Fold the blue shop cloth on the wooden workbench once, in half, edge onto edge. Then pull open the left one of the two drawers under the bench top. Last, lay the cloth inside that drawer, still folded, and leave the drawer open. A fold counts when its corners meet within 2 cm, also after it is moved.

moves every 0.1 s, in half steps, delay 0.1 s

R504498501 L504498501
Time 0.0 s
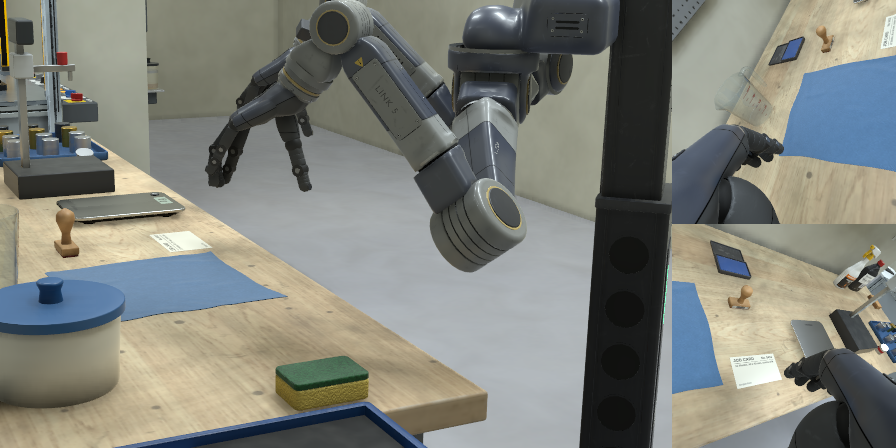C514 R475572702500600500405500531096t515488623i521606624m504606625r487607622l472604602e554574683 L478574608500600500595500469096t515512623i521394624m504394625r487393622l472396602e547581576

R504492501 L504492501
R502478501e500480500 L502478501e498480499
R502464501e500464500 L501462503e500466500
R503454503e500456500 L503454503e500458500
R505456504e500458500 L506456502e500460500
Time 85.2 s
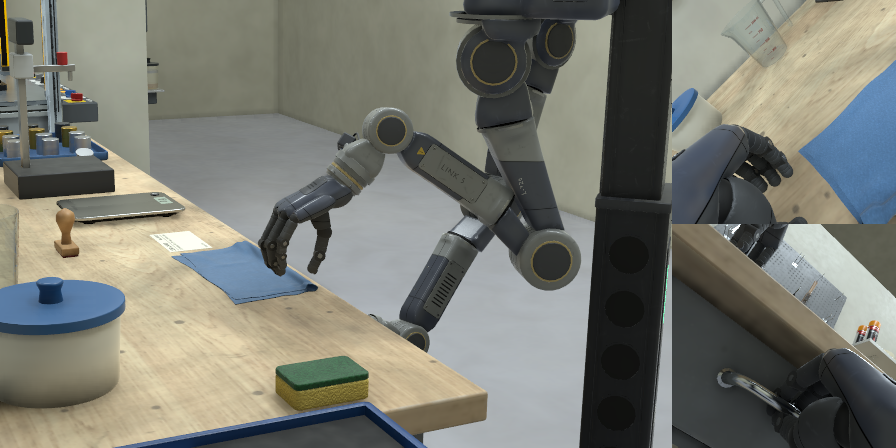C514 R482653671415531458472405486000t516549621i524555625m504549622r488556621l473565609e572608731 L488611633491600497596509528038t515480624i521426625m504427625r488426622l473424609e580608641

Rl499497500
R508496503
R516496508l500497499
R528496512l500496499
R542498519r501496499
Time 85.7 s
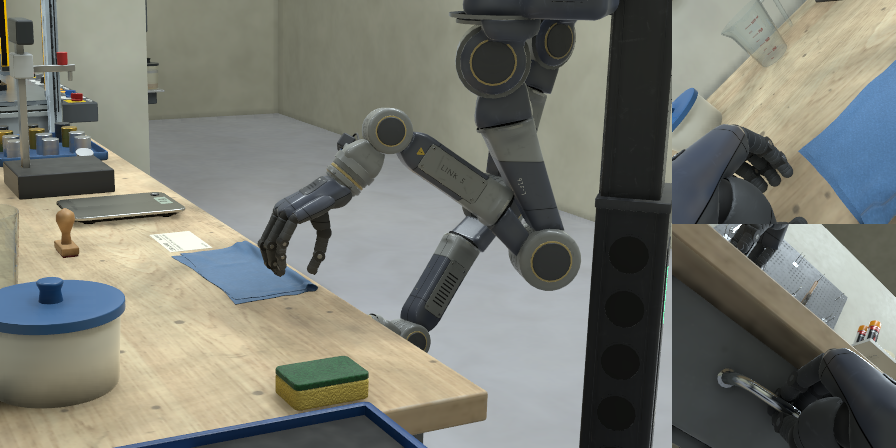C514 R483653671415532458472405485000t516549621i523555625m504549623r487557622l473564609e575609733 L487611632491600497596509528038t515480624i521426625m504427625r488426622l473424609e580608641

R558498527t504527484r501495498l500498500
R574498535l500497500
R586498539
R591498543
R593498544
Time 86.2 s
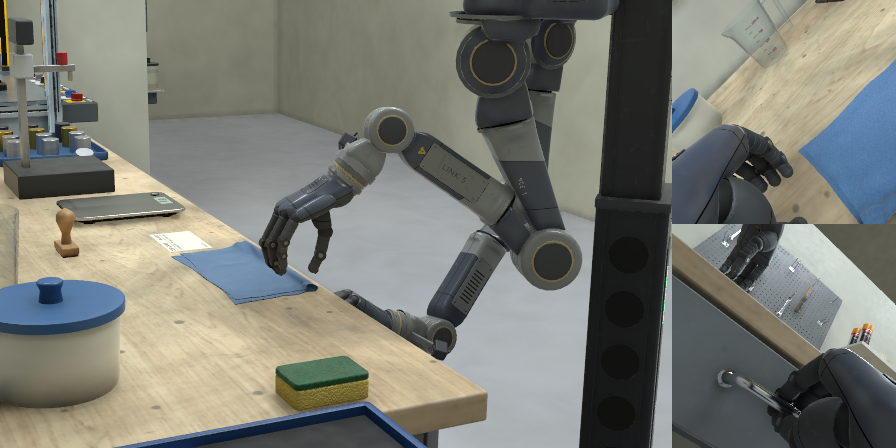C514 R499653679415532458472405485000t516549621i523555625m504549623r488556621l473564610e591611743 L488611633491600497596509528038t515480624i521426625m504427625r488426622l473424609e581608641

R594498545
R596498545
R596498545
R598498546
R598498546
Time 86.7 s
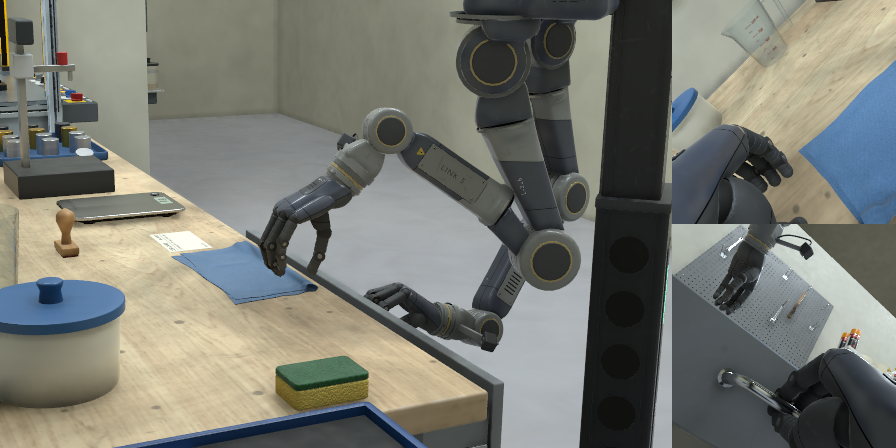C514 R521653690415532458472405485000t516549621i523555625m504549623r488556621l473564610e609608754 L487611633491600497596509528038t515480624i521426625m504427625r488426622l473424609e580608641

R596498545
R597498543
R597498543r500496499
R598498546l500496499
R595498543e538472531
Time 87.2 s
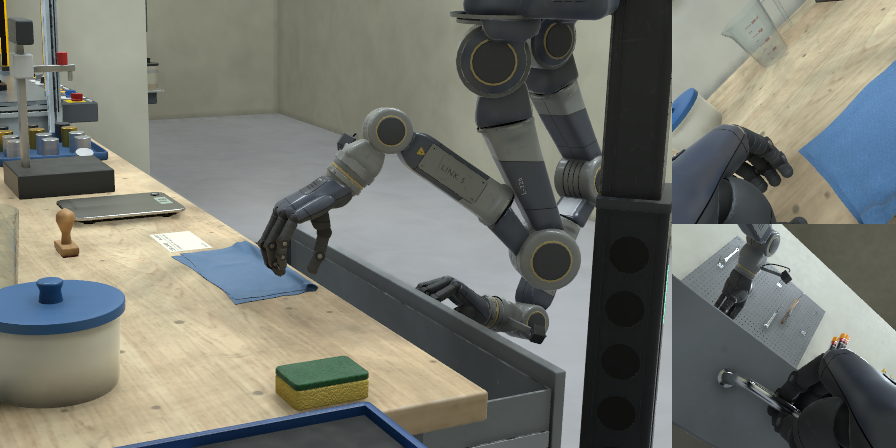C514 R543653702415532458472405485000t516549621i523555625m504549623r488557622l473564609e622602762 L487611633491600497596509528038t515480624i521426625m504427625r488426622l473424609e580608641

R585498537r500495498
R569498531l500497499
R553498523
R541498517
Rl500498500
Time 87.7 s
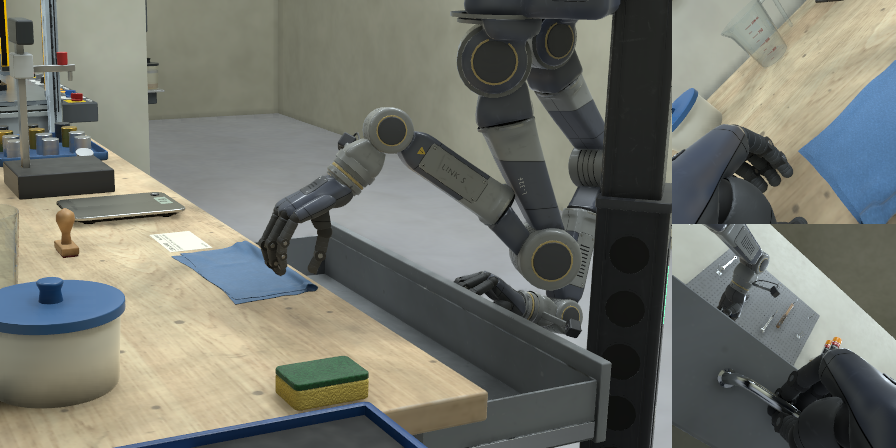C514 R557653709415531458472405485000t516549621i523555625m504549623r487556622l473564609e627597766 L488611633491600497596509528038t515480624i521426625m504427625r488426622l473424609e580608641

hold
R512498502
hold
R502500501500500500500
hold
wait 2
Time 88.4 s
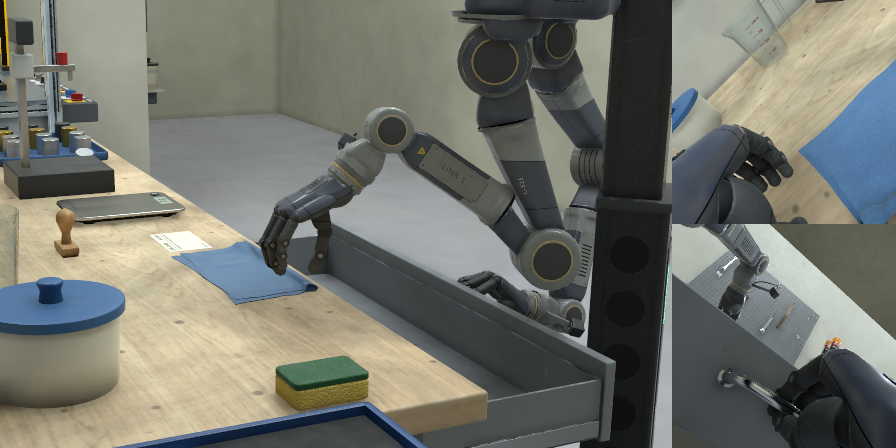C514 R557653709415531458472405485000t516550621i523555625m504549623r487556621l473564609e628597766 L488611633491600497596509528038t515480624i521426625m504427625r488426622l473424609e580608641

hold
R500500500500500500500
Rl499497499
Rt503526484
Ri496481491
R500500500500500500500t503525483
Ri496482492
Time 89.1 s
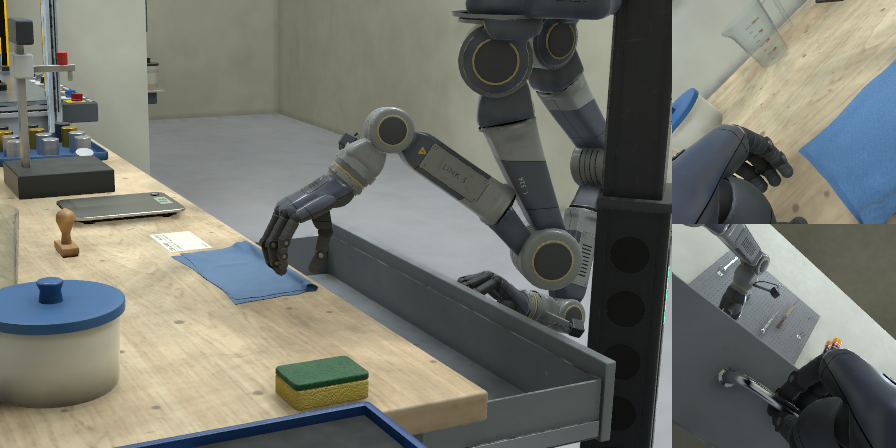C514 R557653709415532458472405485000t516550621i524555625m504549623r487555621l472564609e627597766 L488611633491600497596509528038t515480624i521426625m504427625r488426622l473424609e580608641

Ri495483492
Rt502523484r501497499l500498500
Rt502523485
hold
Ri493485493l500497500
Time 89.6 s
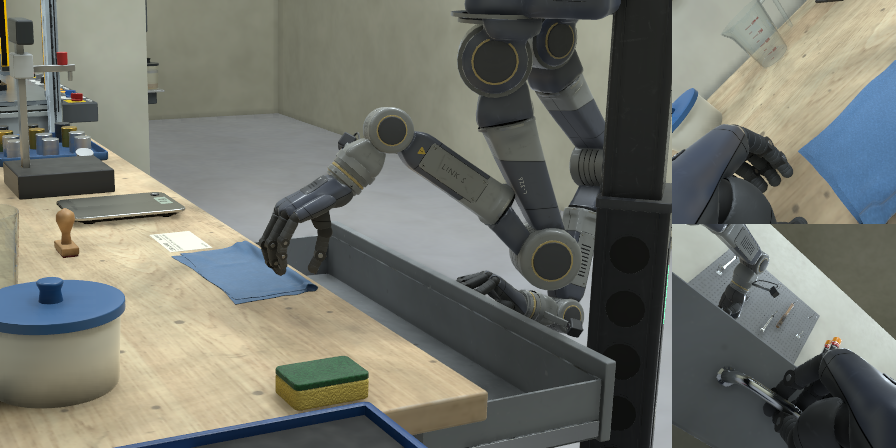C514 R557653709415532458472405485000t517550619i529552624m504547622r488553621l473564609e627597766 L488611633491600497596509528038t515480624i521426625m504427625r488426622l473424609e580608641

Rt501517490i493486494m500498499r500499500l500498500 Lt500501500m500499500r500499500
Rt499505497i496496499m500499500l500499500
Rt499497499i500503501m500501500r500501500l500501500
Rt499497499i501504500m500503500r500503500l500503500
Rt499496500i502504500m500505500r500504500l500503500
Rt499495501i502504500m500506501r500505500l500503500
Rt498482504i499512501m500517503r500510500l500511500
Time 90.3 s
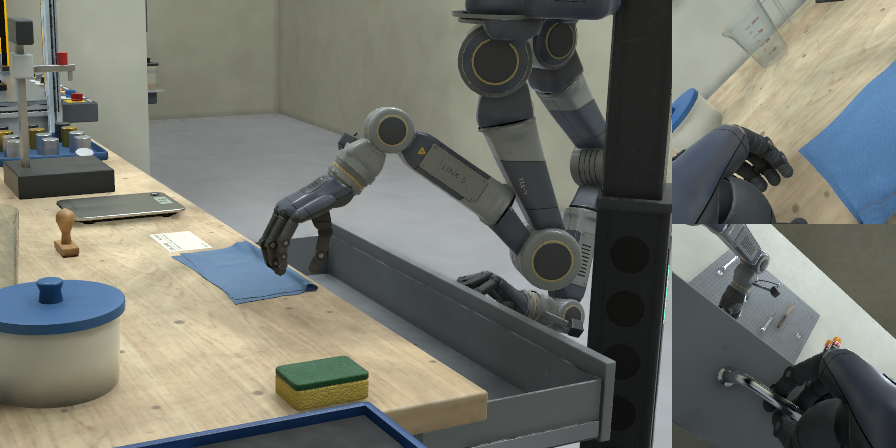C514 R557654709415532458472405485000t517547619i530558625m504550622r488557621l473567609e627597766 L488611633491600497596509528040t515481624i521426625m504426625r488425622l473424609e580608641

Rt497476504i496519500m500521503r500513500l500514500
Rt498478504i494514501l499511500
Rt499486502i494507500m500511501r500510501l499503500
Rl500497500
Ri497500500l500497500
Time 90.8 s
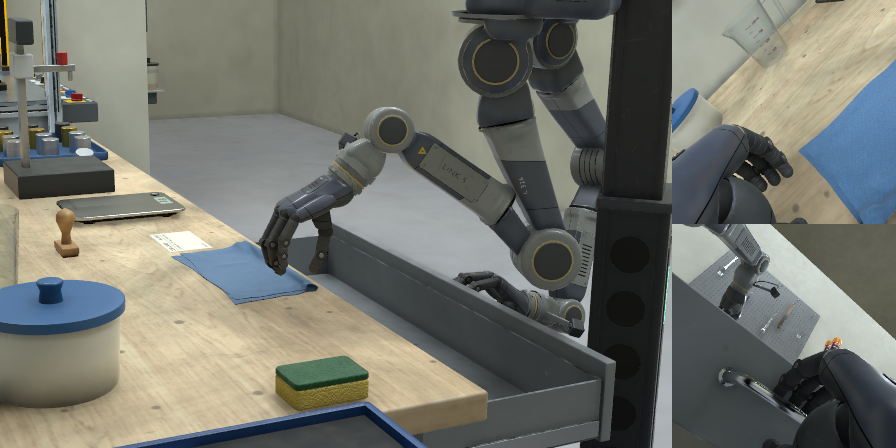C514 R557653709415532458472405485038t514521624i523574625m504573625r488573622l472578609e628597766 L488611633491600497596509528040t515481624i521426625m504426625r488425622l473424609e580608641

Rt501499501i498500500
hold
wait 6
R506498502
R526492509497500501500
R547482517496500499500
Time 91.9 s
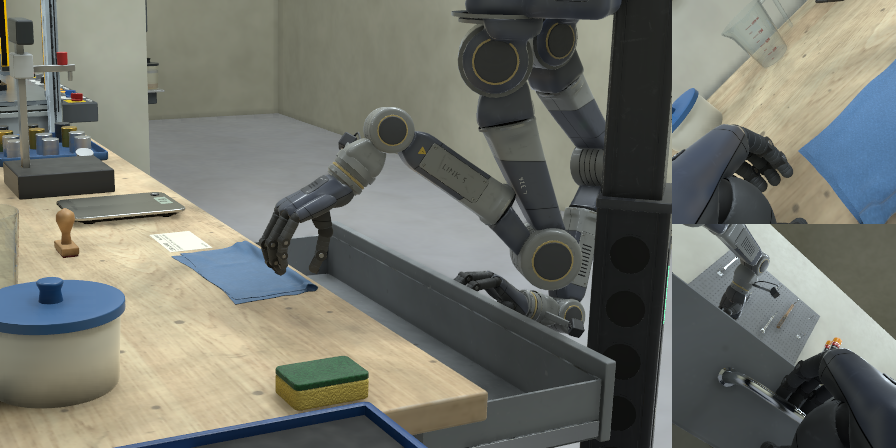C514 R558653709415531458472405485039t515520625i521574626m504573625r488574622l473577609e628596767 L488611633491600497596509528040t515481624i521426625m504426625r488425622l473424609e580608641

R552458508499496491500
R546434491499492485500
R529418472499490478500
R508410460499488474500
R484412456499488472500e524434545
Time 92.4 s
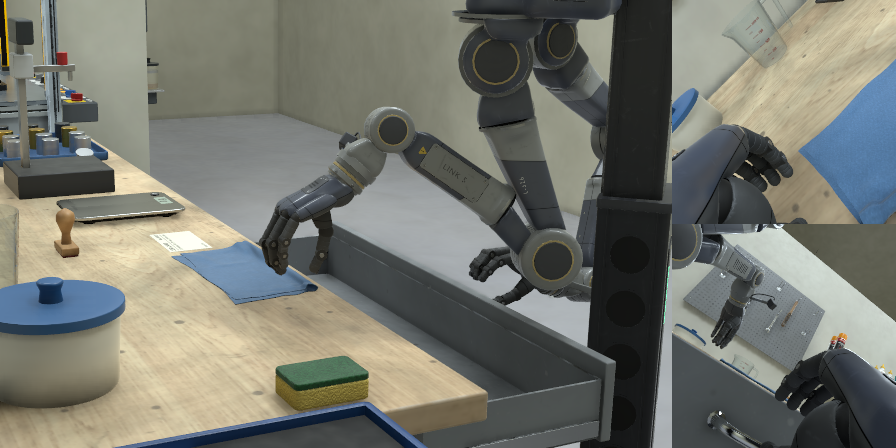C514 R569638707423542453461409484039t515520625i521574626m504573625r488574622l473577609e642579778 L488611633491600497596509528040t515481624i521426625m504426625r488425622l473424609e580608641

R462420457503490474500e513452534
R436436464510492478500
R415454470516494485500
R404464476519496490500
R399470479519498490500
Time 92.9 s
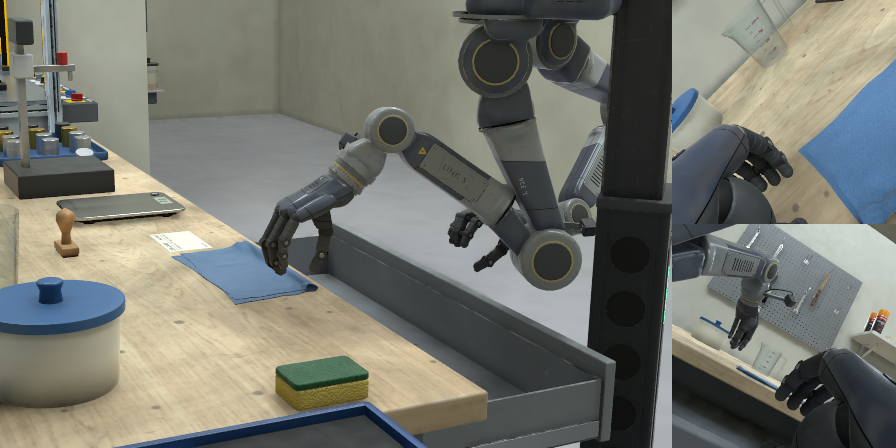C514 R555621697437561452444422473039t515520625i521574626m504573625r488574622l472577609e643575780 L488611633491600497596509528040t515481624i521426625m504426625r488425622l473424609e580608641

R399472479517498489500
R399472480517498489500
R398474482519496488500 L502500501
R399474485519496488500 L501500503
R402474490521498482500 L502500511
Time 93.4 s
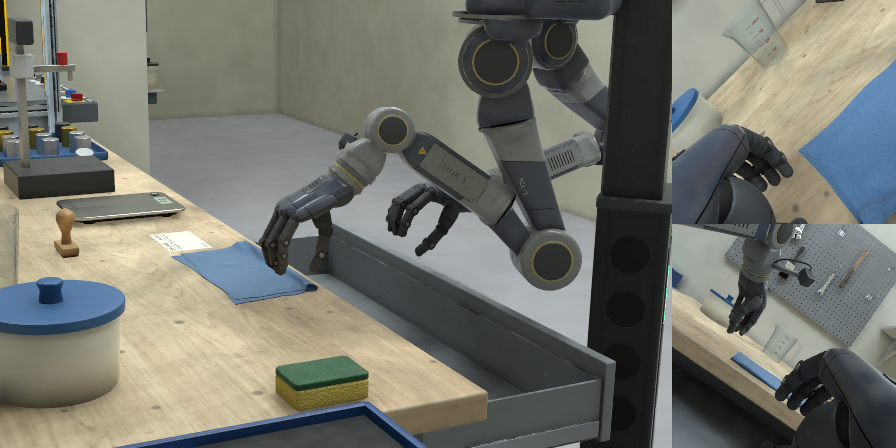C514 R528615691447575462437434458039t515520625i521574626m504573625r488574622l472577609e633595764 L488611633491600497596509528040t515481624i521426625m504426625r488425622l473424609e580608641

R405478493523500477500 L503500520501500498500
R406480496524500475500 L502500524501500496500
R409482499526500475500 L501498526
R409484504526498475500 L502500524501502498500
R411488506524500475500 L504502525501502498500
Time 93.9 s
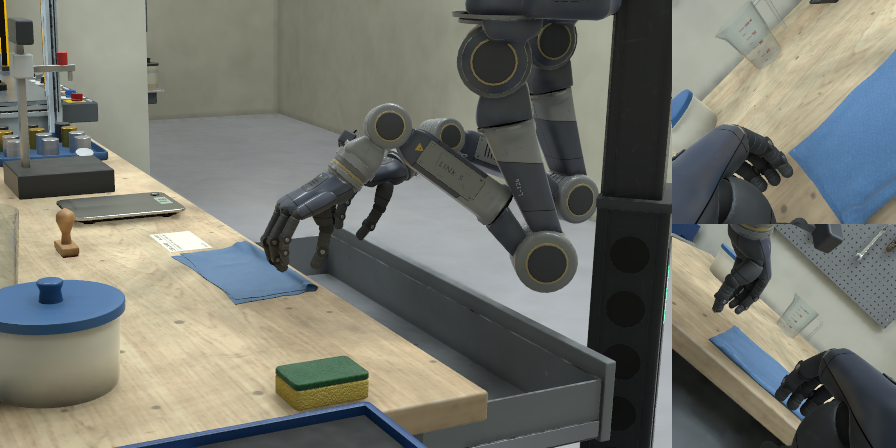C514 R503610690465591480427460445039t515520625i521574626m504573625r488574622l472577609e595611744 L488611639493600498596508528040t515481624i521426625m504426625r488425622l473424609e579608640

R410494514518504474500 L506504525501500496500
R407500522511510476500 L505506527
R406510530507514479500 L506508530501500498500
R411516536505514481500 L506510530501502498500
R424516534504512482500 L506510525501502498500
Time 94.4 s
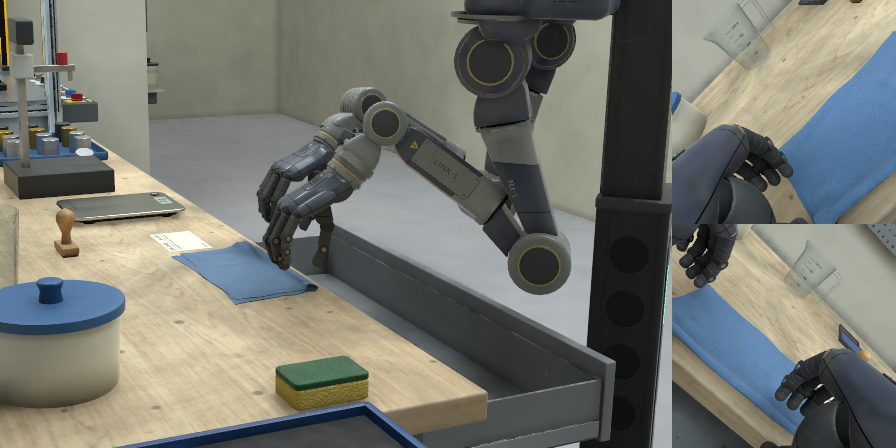C514 R477611696486599495416486447039t515520625i521574626m504573625r488574622l472577609e563606736 L489612646495600498596505527040t515481624i521426625m504426625r488425622l473424609e578608638

R439512529505512487500 L503508520501500498500
R454510522503510491500 L503504516501500498500
R467506514502506494500 L504502512
R484502509
hold
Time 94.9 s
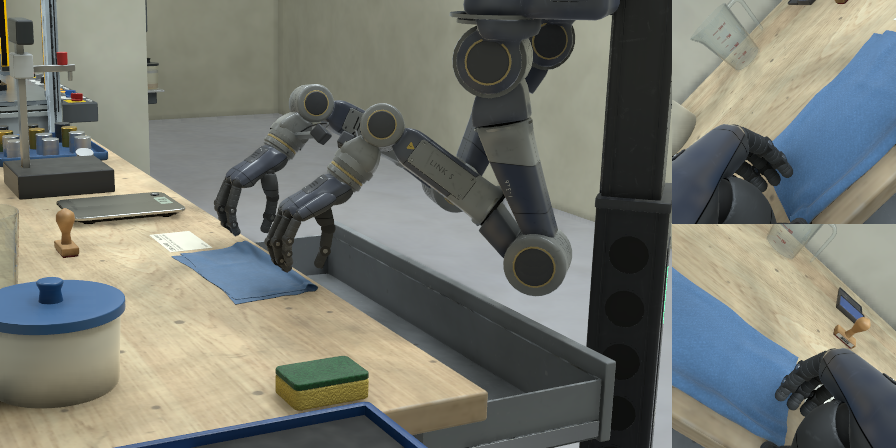C514 R464614702497600498411497454039t515520625i521574626m504573625r488574622l472577609e553600735 L489614651497600499596504527040t515481624i521426625m504426625r488425622l473424609e577609637

hold
hold
R501508498 L500508500501500498500
R499516496499500502500 L498516499
R498524493 L499522497501500498500
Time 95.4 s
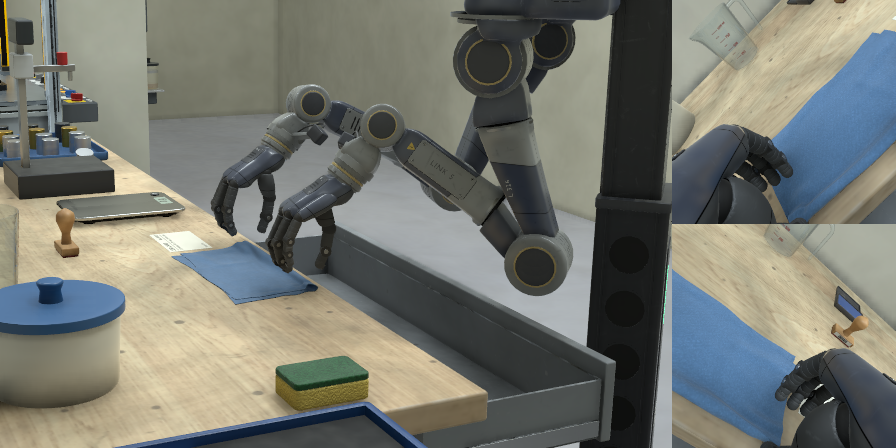C514 R463616702497600498411496454039t515520625i521574626m504573625r488574622l472577609e553601735 L489616650498600499596503527040t515481624i521426625m504426625r488425622l473424609e578608637

R500526494499500502500 L501526498
R501522496 L502524501
R502516501 L502516501500500500500
L502508501
hold
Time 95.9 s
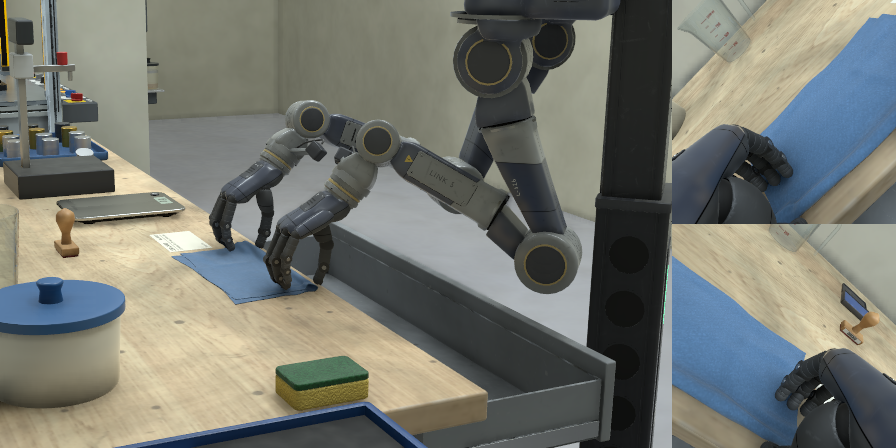C514 R463621701496600498411495454039t515520625i521574626m504573625r488574622l472577609e555602735 L489621650499600500596502527040t515481624i521426625m504426625r488425622l473424609e581607637

R502498501
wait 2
R502502501 L504502501
R502504501 L502504501
L502506501
R502506501
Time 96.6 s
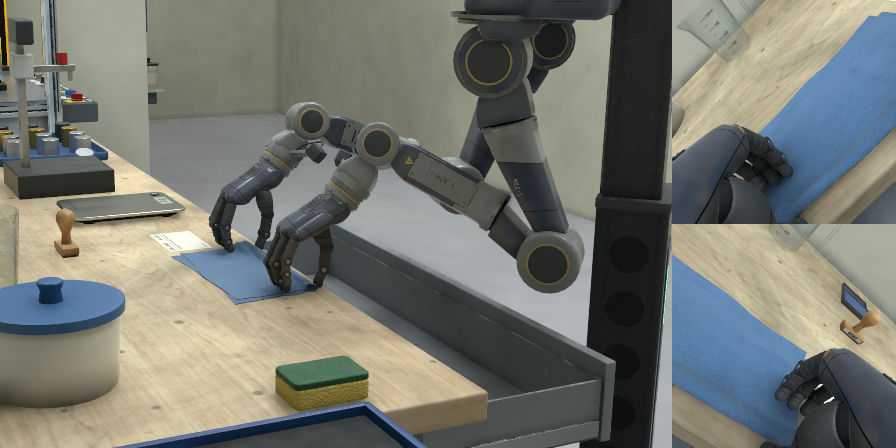C514 R463621701495600498411495454039t515520625i521574626m504573625r488574622l472577609e555602735 L489622650498600500596502527040t515481624i521426625m504426625r488425622l473424609e582607636

L502508501i500499500
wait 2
Rt500506500i500495500m500496501r500495500l500496500 L502506501t500495500i500505500m500504500r500506500l500505500
hold
Ri500495500m500495500r500494500l500495500 Lm500504500l500505500
Rt500507500i500494500m500494500r500494500l500495500 Lt501495500i500505500m500504500r500506500l500505500
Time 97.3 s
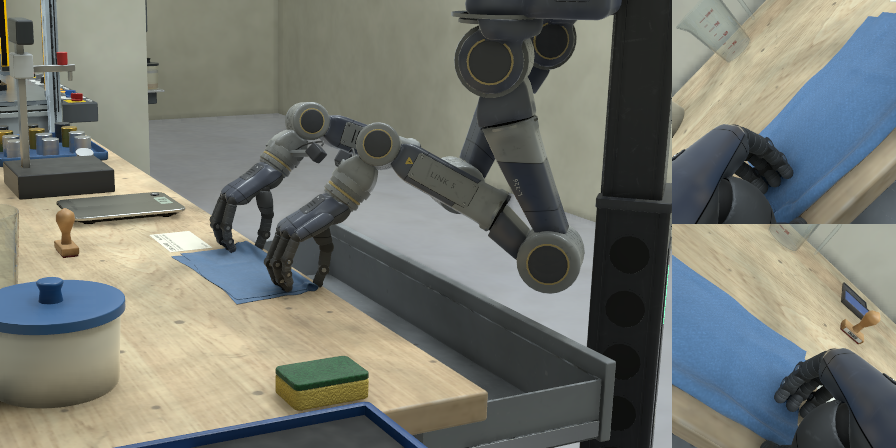C514 R463621701496600498411495454034t515521625i521570626m504570626r488570622l473573609e555602735 L489622650498600500596502527035t514479624i521429625m504429625r488430622l472428609e581607636

Rt500507500i500494500m500494500r500494500l500495500 Lt501495500i500505500m500504500r500506500l500505500
Ri500494500m500495500r500494500l500495500 Li500505500m500504500r500506500l500505500
Rt500508500i500494500m500494500r500494500l500495500 Lt501494500i500505500m500504500r500506500l500505500
Rt500508499i500494500m500494500r500494500l500495500 Li500505500m500504500r500506500l500505500
Rt500509499i500494500m500494500r500494500l500495500 Lt500494500i500505500m500504501r500506500l500505500
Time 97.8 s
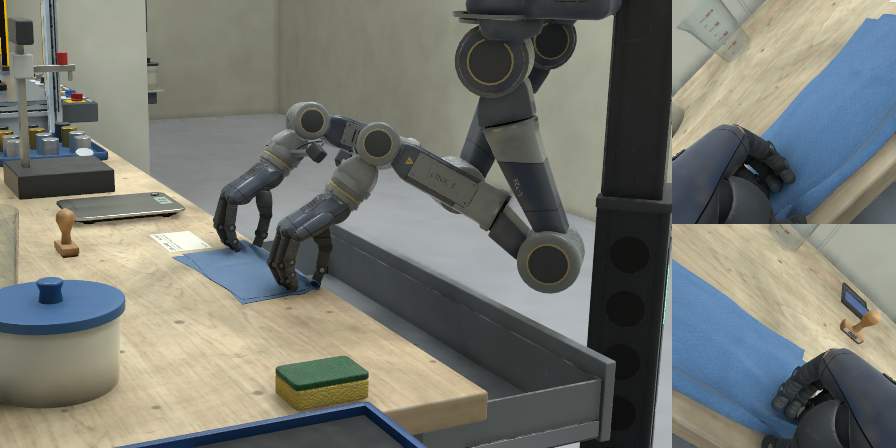C514 R463621701496600498411495454020t515527625i521562626m504562626r488561622l472566609e555602735 L489622650498600500596502527026t515476625i521435626m504435625r488439622l472435609e581607637

Rt500509499i500494500m500494500r500494500l500495500 L501506498t500493500i500506500m500504501r500506500l500505500
Ri500494500m500494500r500494500l500495500 Lt500493500i500506500m500505500r500506500l500505500
Rt500506500i500494500m500494500r500494500l500494500 L503506499t500493500i500506500m500506500r500506500l500505500
Rt500506499i500493499m500494499r500494499l500494500 Lt500493500i500507500m500506500r500506499l500506500
R504508499t500507499i500493498m500494499r500494499l500494500 Lt500492499i500507499m500505500r500506499l500506500
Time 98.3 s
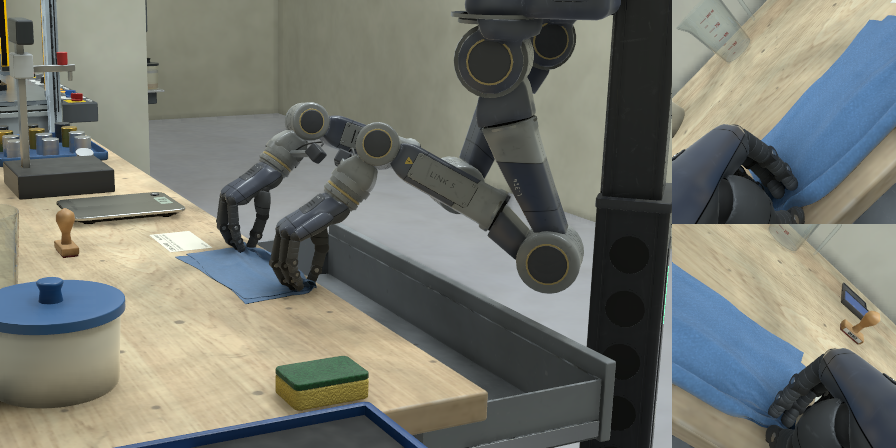C514 R462621701495600498411495454003t515535625i521554626m504553626r488552622l472558609e555602735 L488622650498600500596502527012t515469625i521442626m504442626r487448622l472443609e581607636

Rt500508499m500494499l500494500 Lt500492499i500508499m500506500l501506500
Rl500494500 Lt500493499i500508498m500506499l501505500
Rt501508498i499497499m500498499 Lt500493500m500506500
R502508501500500500500t502517494i498492497m500495497 Lt500497499i499503499m500501499
Rt503525490i498488495m500493496 L504508499t501488496i499507497m501504498
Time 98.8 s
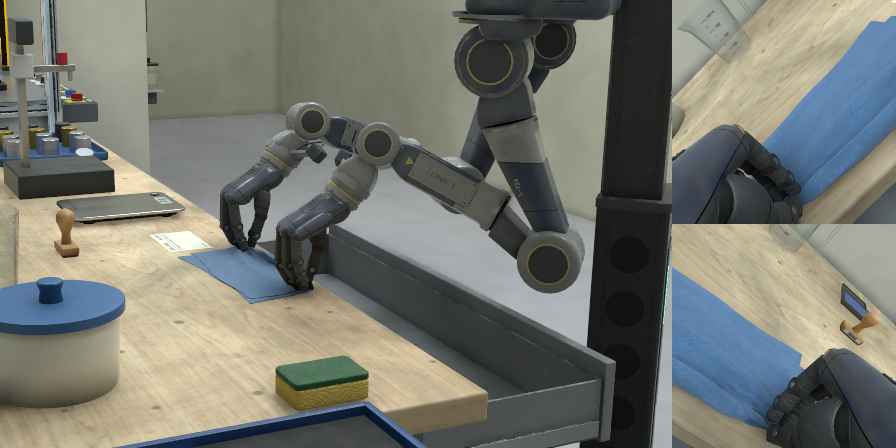C514 R462621701495600498411495454000t514537625i521550625m504550626r488547621l472549610e555602735 L489621650498600500596502527000t515464626i522449626m504448626r487453621l473451609e581607636

Rt504526489i498487495 Lt502479492i498512496m501507497
Ri499487495 L503508499t502474490i498515494m501508497
hold
hold
Rt504525490 Lt503475490
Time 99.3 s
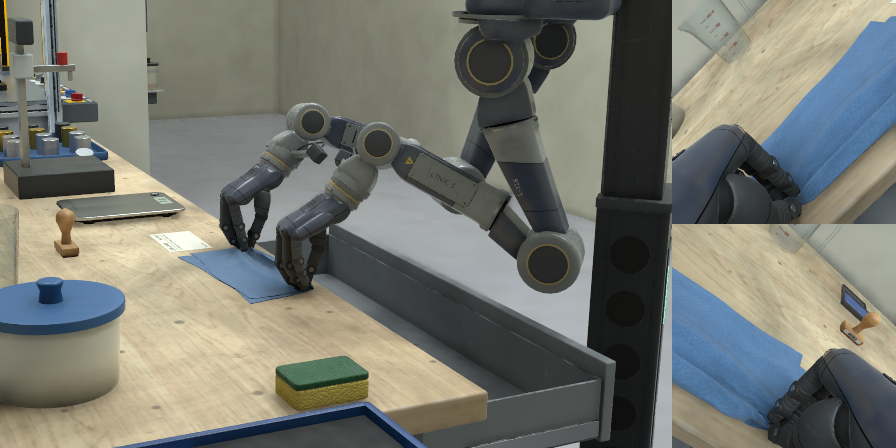C514 R462622701495600498411494454000t514538625i522549625m503550626r488547621l472549609e555602735 L489622650498600500596502527000t514463625i519449626m504448626r487453621l473451609e581607636

R503506503
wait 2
R500500500 L503502499
R498490499 L501492498
R496478499 L495480496
R494468498 L496470494
